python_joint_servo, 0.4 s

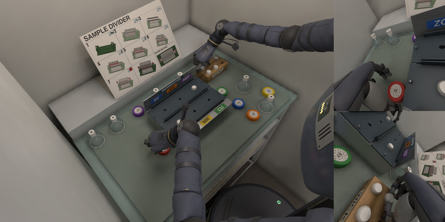R joints 23 46 -13 53 88 -69 -98, 519 -486 54, 16 -7 -98, 42 91 0, 10, tips 17 28 106, 18 63 107, 6 44 73, -10 40 65, -21 39 59. L joints 44 14 -81 86 8 -76 95, 525 -11 58, 4 -13 -99, -97 -26 0, 68, tips 15 -5 124, 24 -88 125, 6 -88 125, -10 -40 66, -21 -39 60. Torso joints 831. Base. Camera 294 348 836, 29 -53 -80, -91 -40 -6
right.servo_j([0.395, 0.811, -0.228, 0.922, 1.531, -1.198, -1.719])
right.gripper.move(0.010)
right.move_thumb(0.017, 0.028, 0.106)
right.move_index(0.018, 0.063, 0.107)
right.move_middle(0.006, 0.044, 0.073)
right.move_ring(-0.010, 0.040, 0.065)
right.move_little(-0.021, 0.039, 0.059)
left.servo_j([0.760, 0.243, -1.406, 1.493, 0.137, -1.323, 1.660])
left.gripper.move(0.068)
left.move_thumb(0.015, -0.005, 0.124)
left.move_index(0.024, -0.088, 0.125)
left.move_middle(0.006, -0.088, 0.125)
left.move_ring(-0.010, -0.040, 0.066)
left.move_little(-0.021, -0.039, 0.060)
torso.move(0.831)
base.move(0.000, 0.000, 0.000)

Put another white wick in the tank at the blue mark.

right.servo_j([0.372, 0.854, -0.212, 1.016, 1.536, -1.222, -1.645])
right.move_index(0.018, 0.061, 0.106)
right.move_middle(0.006, 0.044, 0.068)
right.move_ring(-0.010, 0.040, 0.061)
right.move_little(-0.021, 0.039, 0.055)
left.move_thumb(0.015, -0.006, 0.124)
